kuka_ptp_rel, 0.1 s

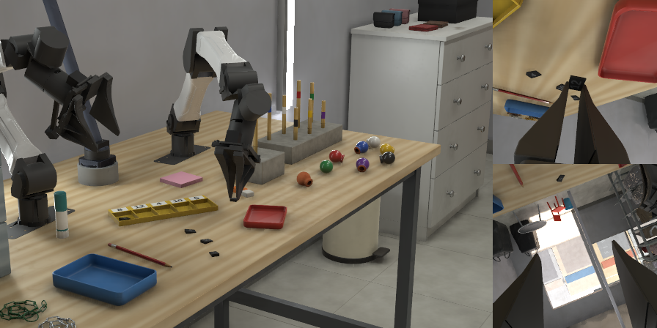R joints -19 -56 130 51 66 -2, 255 -294 210, 84 15 -53, -4 98 21, 75. L joints 41 43 63 46 68 -34, 436 -81 60, 9 -57 -82, 99 16 -1, 14. Camera 1250 -1555 635, -45 84 -29, 88 47 0

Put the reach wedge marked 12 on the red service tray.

L: PTP_REL {A1 -1.94, A2 1.93, A3 -2.31, A4 0.30, A5 0.01, A6 0.00}
L: GRIP(10.9)
